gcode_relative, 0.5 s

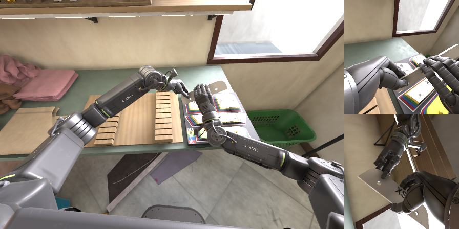R 574 -86 186, 97 -9 -23, 24 56 79, 46, tips 13 9 104, 17 67 105, 3 67 105, -11 67 102, -23 65 92. L 585 -29 163, -23 -71 -67, -97 13 19, 3, tips 12 -31 105, 21 -46 107, 5 -47 105, -9 -36 47, -18 -35 43. Base. Head 4 51. Camera 130 5 582, 63 5 -78, 8 -100 0

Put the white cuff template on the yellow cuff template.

T1 G91 G1 X0.0 Y0.0 Z0.0 A0.0 B0.0 C0.0 S30.9
T1 M100 (thumb) -0.9 1.3 0.4
T2 G91 G1 X10.2 Y32.9 Z26.5 A0.0 B0.0 C0.0 S15.5
T2 M100 (thumb) -0.2 7.1 -0.8
T2 M100 (index) -1.1 -5.4 -0.6
T2 M100 (middle) -0.1 -3.3 -0.1
T2 M100 (ring) 0.4 1.9 5.7
T2 M100 (little) 0.1 2.1 4.2
